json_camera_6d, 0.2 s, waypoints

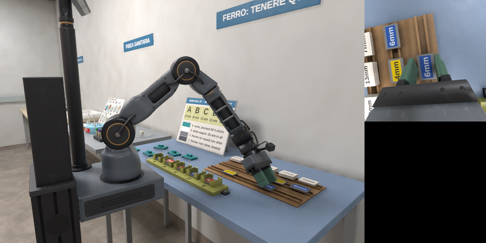R 310 216 859, 41 83 -37, -79 12 -61, 39. Base. Camera 395, -2 -99 -17
{"arm": {"position": [0.310, 0.216, 0.859], "rotation": [0.462, -0.538, -0.705, -0.787, 0.118, -0.606], "gripper": 0.039}, "base": [0.000, 0.000, 0.000]}

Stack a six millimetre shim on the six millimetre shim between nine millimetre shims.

{"arm": {"position": [0.271, 0.178, 0.867], "rotation": [0.461, -0.537, -0.706, -0.788, 0.118, -0.605], "gripper": 0.028}, "base": [0.000, 0.000, -0.001]}
